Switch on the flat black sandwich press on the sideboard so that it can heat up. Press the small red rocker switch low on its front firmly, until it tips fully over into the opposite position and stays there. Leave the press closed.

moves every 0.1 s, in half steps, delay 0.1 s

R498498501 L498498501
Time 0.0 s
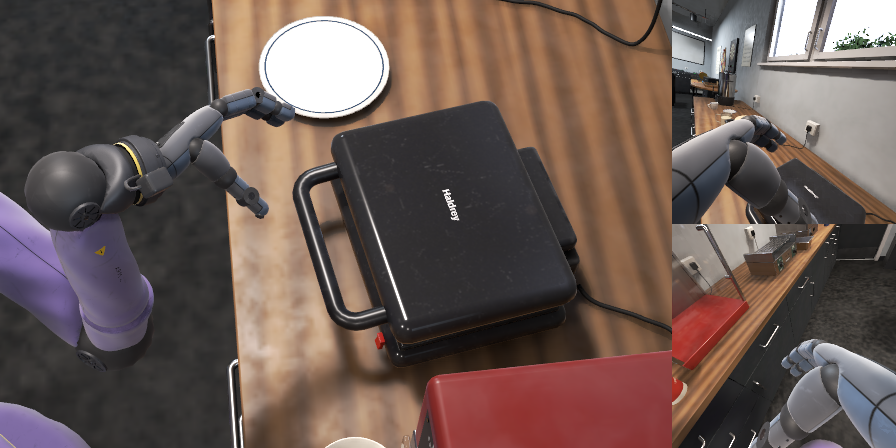C560 R406737286556567550525543413082t517489604i526592607m507592607e330716229 L482709396583555494483516403082t517511604i526408607m507408607e435764375

L499512498498494501500
L499536494497482499500
L500562489496472500500
L501580487494468501500
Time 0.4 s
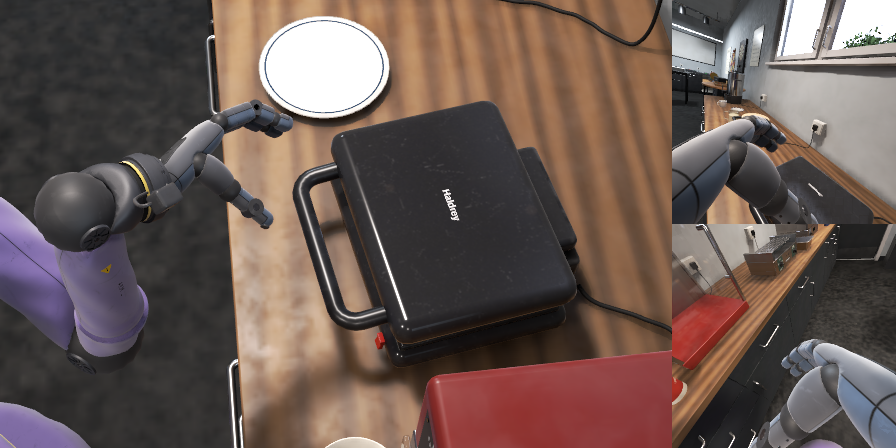C560 R406737286556567550525544414082t517489604i526592607m507592607e330716229 L482717395583556504495514401082t517511604i526408607m507408607e429771376

L500590485493466499500
L499598483493466499500e437542511
L501602482494468501500e441534511
L501604482494470501500e450526511
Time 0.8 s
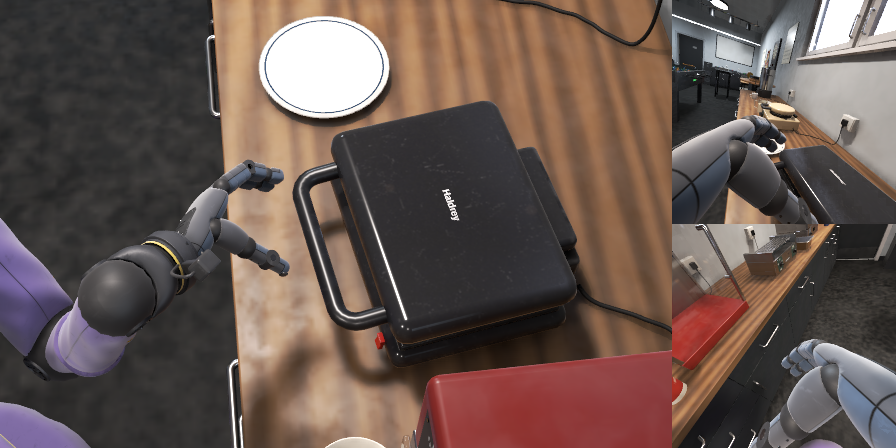C560 R406737286556567550525544414082t517489604i526592607m507592607e330716229 L483738391580556522520509403082t517511604i526408607m507408607e415780378

L501604482496474500500e461520515
L503602483496480500500e470518516
L509602485496484500500e478512514
L514602487496486502500e485508511
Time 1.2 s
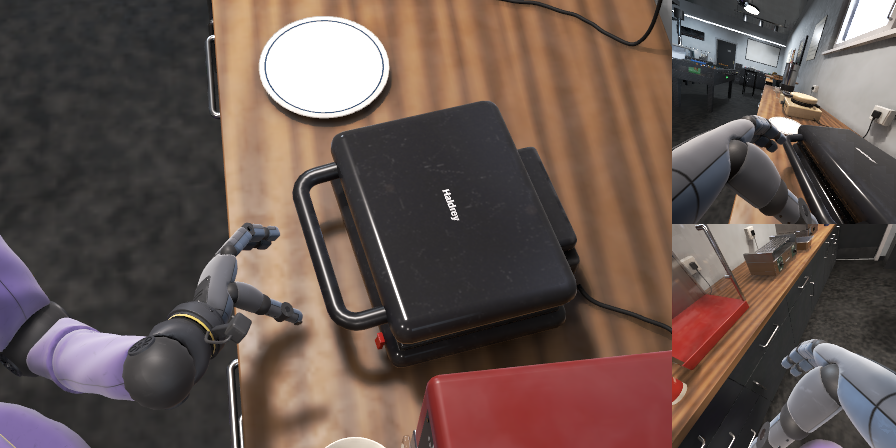C560 R406737286556567550525544414082t517489604i526592607m507592607e330716229 L484762387575557534537507407082t517511604i526408607m507408607e407784382

L518588492496490502500e496504511
L518568496e501502506
L514542498499498498500
L506520499
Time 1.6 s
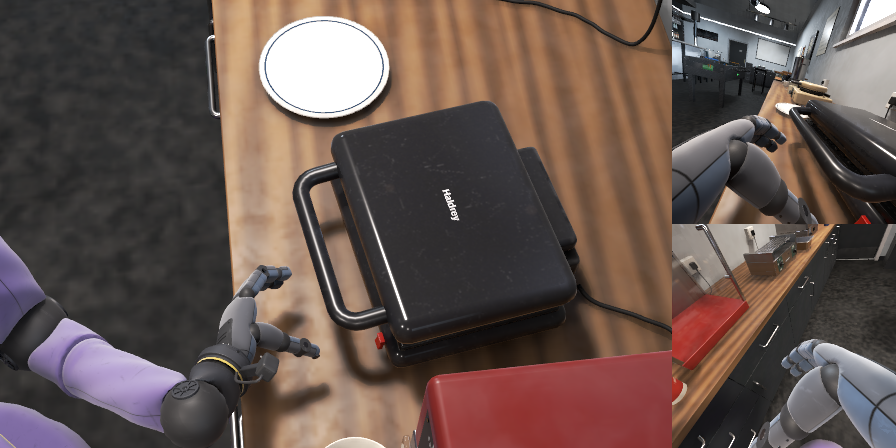C560 R406737286556567550525544414082t517489604i526592607m507592607e330716229 L488778386573557537542506409082t517511604i526408607m507408607e406785384

L503506501498500501500
hold
hold
hold
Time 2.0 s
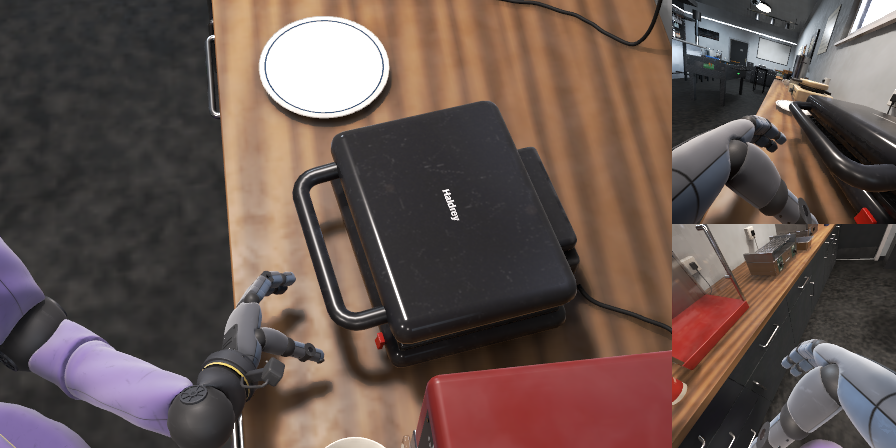C560 R406737286556567550525544414082t517489604i526592607m507592607e330716229 L489779386573558537542506409082t517511604i526408607m507408607e406785384

hold
hold
hold
L499496503
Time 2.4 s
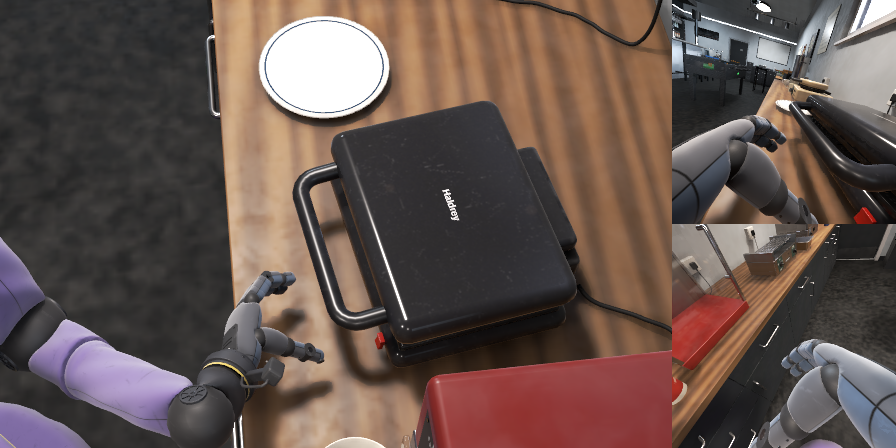C560 R406737286556567550525544414082t517489604i526592607m507592607e330716229 L489779386573558537542506409082t517511604i526408607m507408607e406785384

hold
L496496502
L496496502
hold
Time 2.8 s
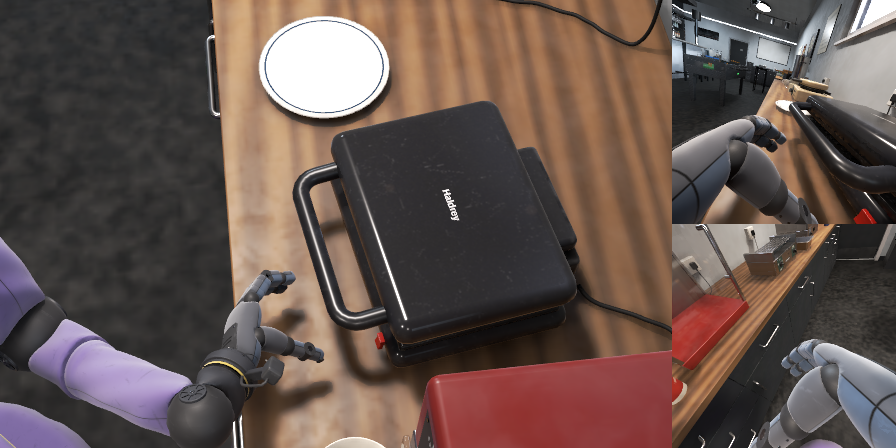C560 R406737286556567550525544414082t517489604i526592607m507592607e330716229 L489779386573558537542506409082t517511604i526408607m507408607e406785384

hold
L508506507503496497500
L523518516505492491500
L537524523506490489500
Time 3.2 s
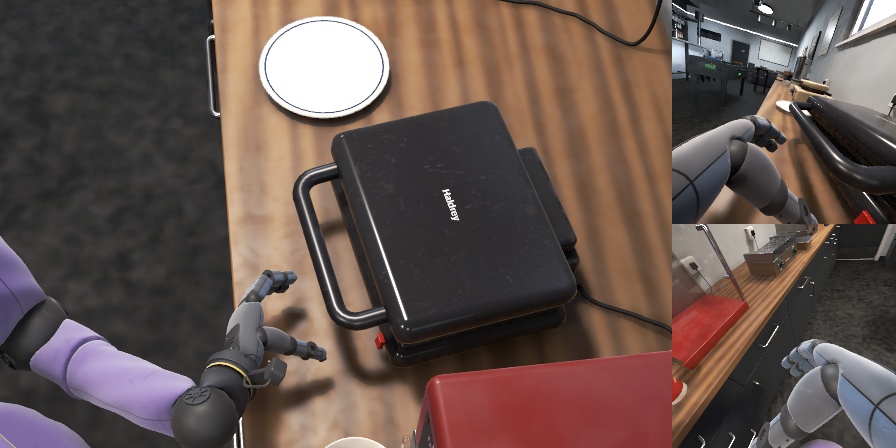C560 R406737286556566550525544414082t517489604i526592607m507592607e330716229 L491781388573555540545506411082t517511604i526408607m507408607e407785384

L545526526506488489500
L541520523503490492500
L530510517
L519502509501498497500
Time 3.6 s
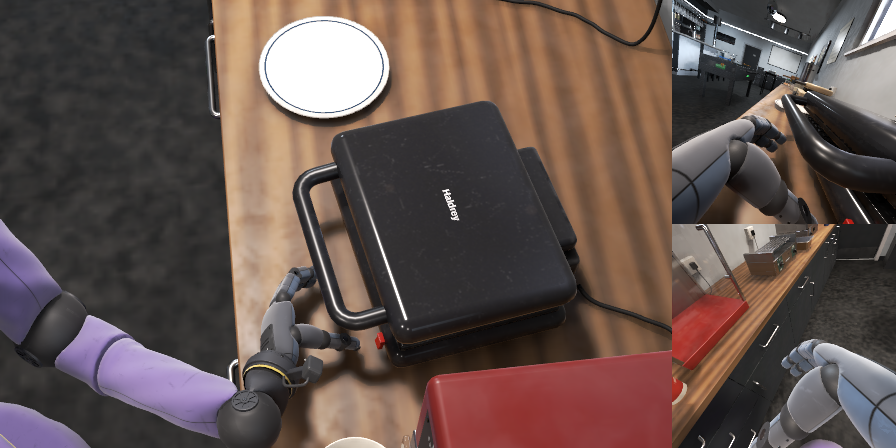C560 R406737286556567550525544414082t517489604i526592607m507592607e330716229 L500785393573549547551506414082t517511604i526408607m507408607e414782384

L516498506
L513498505500500500500
L509498505
L506496504
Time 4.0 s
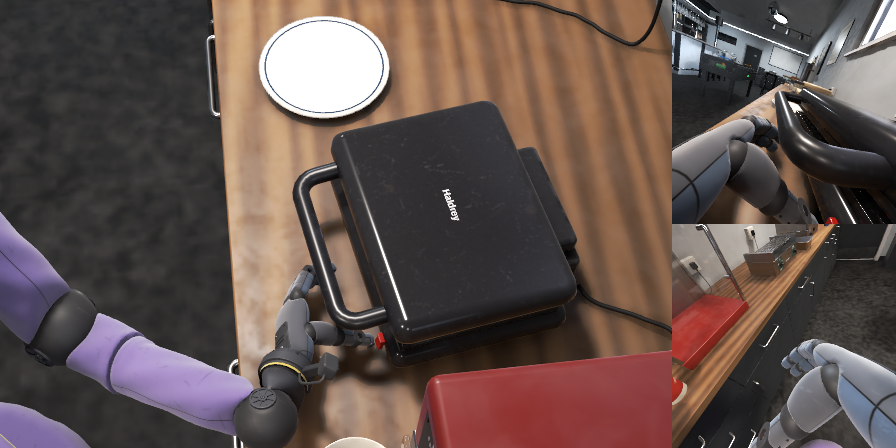C560 R406737286556567550525544414082t517489604i526592607m507592607e330716229 L503785394573549548552506414082t516511604i526408607m507408607e416781384

L508496503
hold
L503498503t503500500
hold
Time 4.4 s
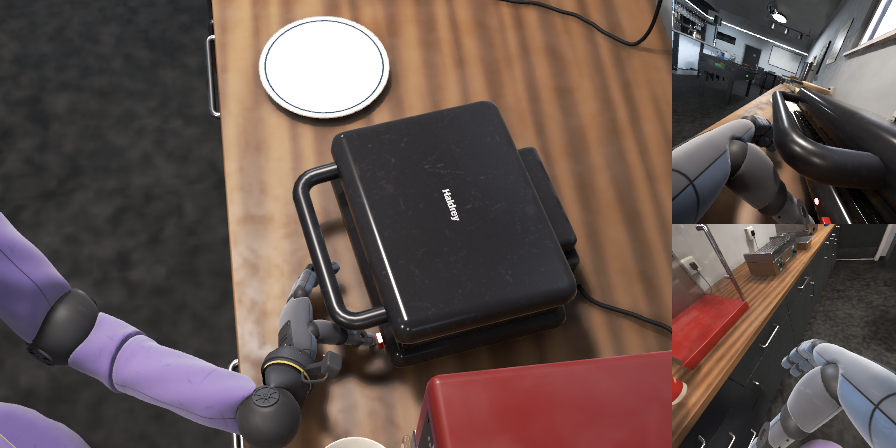C560 R406737286556566550525544414082t517489604i526592607m507592607e330716229 L504785394574549547551506414082t514511604i526408607m507408607e417781384

Lt505500500
hold
L489498500500502500500t506500501
L469496494499508503500e474514512
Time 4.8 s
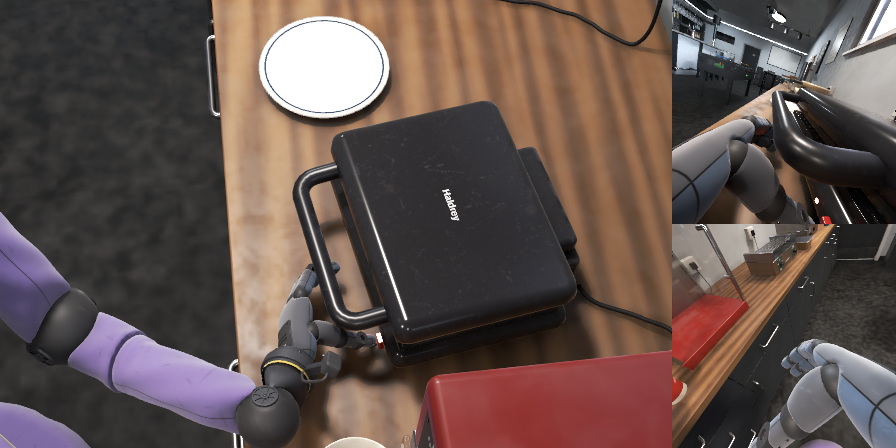C560 R406737286556567550525544414082t517489604i526592607m507592607e330716229 L503785394574549546550506413082t517511604i526408607m507408607e416781384

L441486485498514505500t502500500e451524518
L418474480496522506500t498500500
L410460477497526508500
L413448478497526508500
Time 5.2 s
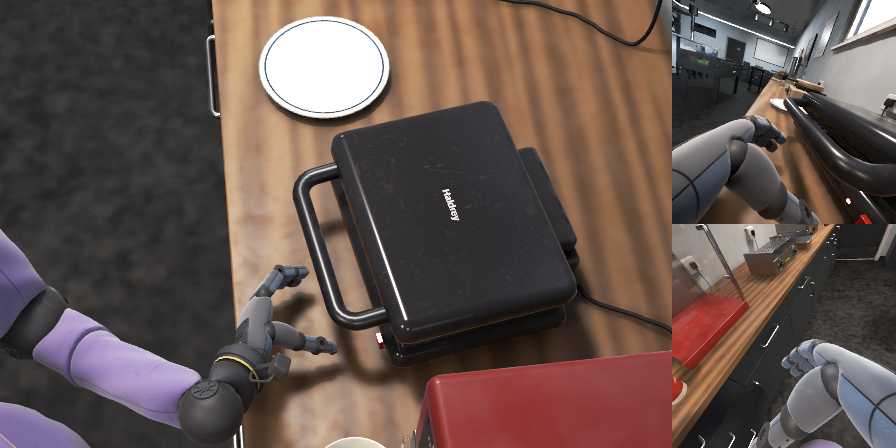C560 R406737286556567550525544414082t517489604i526592607m507592607e330716229 L488780389578553533535506406082t518511604i526408607m507408607e401787389

L430448481497522508500
L452454487498516505500e479504507
L473470493499510503500
hold
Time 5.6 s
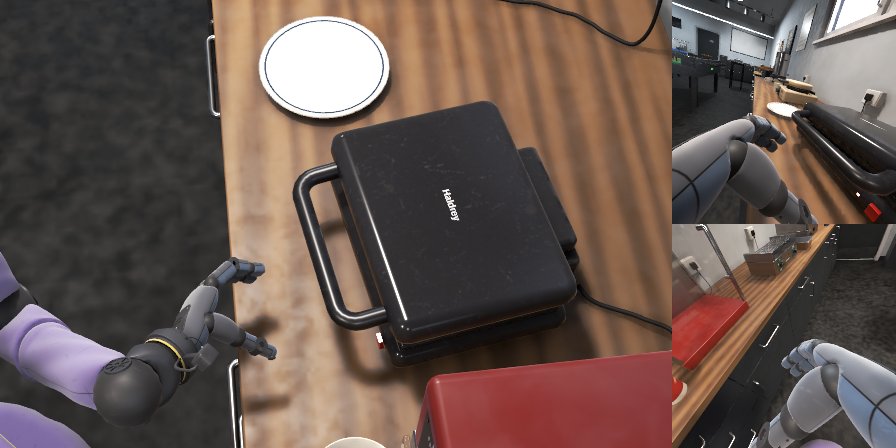C560 R406737286556566550525544414082t517489604i526592607m507592607e330716229 L476771385579557521521506402082t517511604i526408607m507408607e394789391

hold
L499496503
L499496503
hold
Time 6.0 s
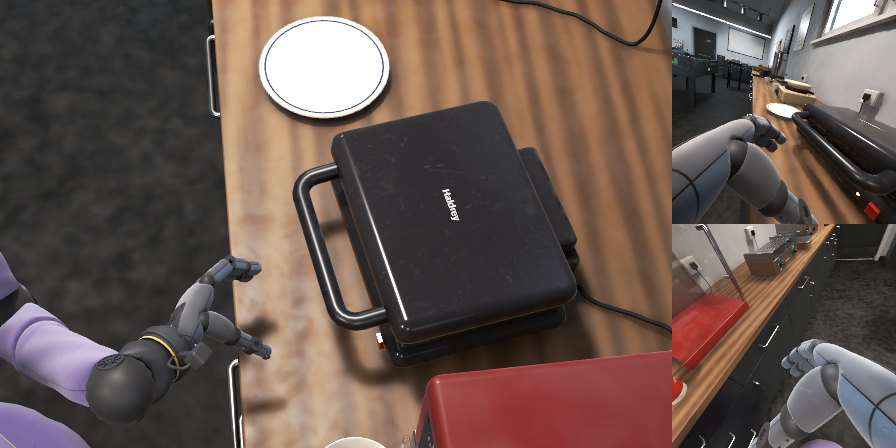C560 R406737286556567550525544414082t517489604i526592607m507592607e330716229 L476771385579557521521506402082t517511604i526408607m507408607e394789391

hold
hold
L498498501
hold
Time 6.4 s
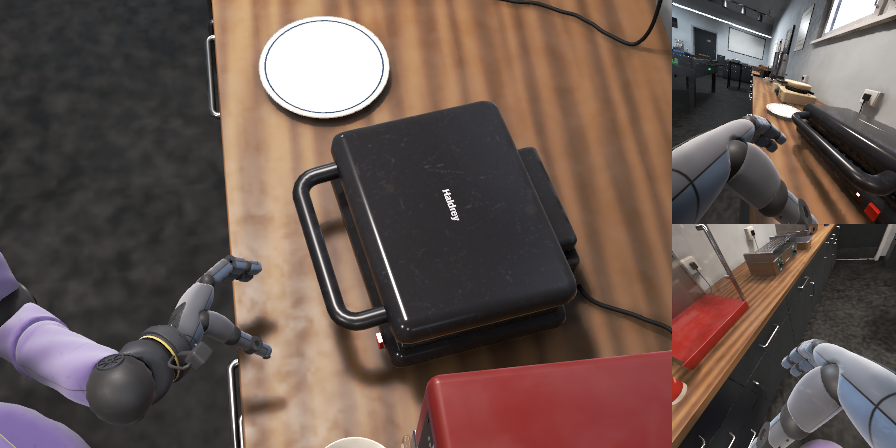C560 R406737286556567550525544414082t517489604i526592607m507592607e330716229 L476771385579557521521506403082t517511604i526408607m507408607e394789391

hold
hold
hold
hold
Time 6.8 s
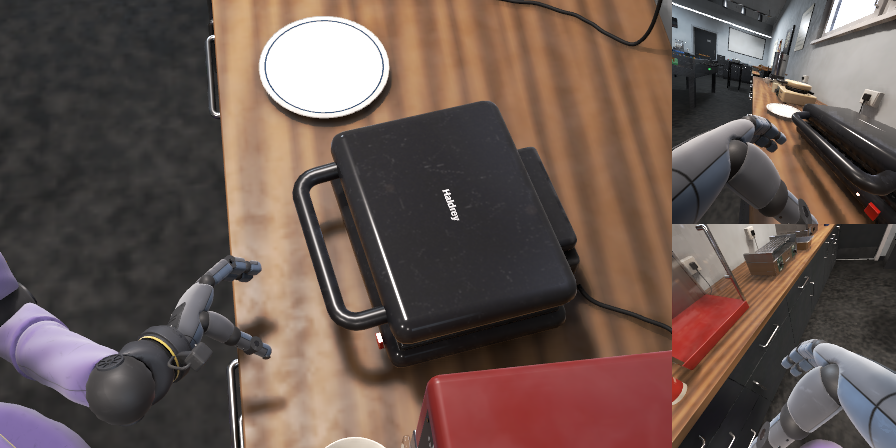C560 R406737286556567550525544414082t517489604i526592607m507592607e330716229 L476771385579557521521506403082t517511604i526408607m507408607e394789391

hold
hold
hold
hold
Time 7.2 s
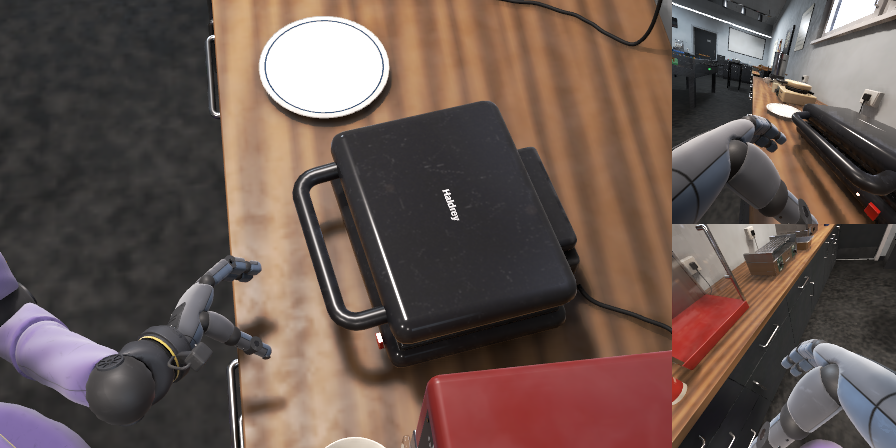C560 R406737286556567550525544414082t517489604i526592607m507592607e330716229 L476771385579557521521506403082t517511604i526408607m507408607e394789391

done
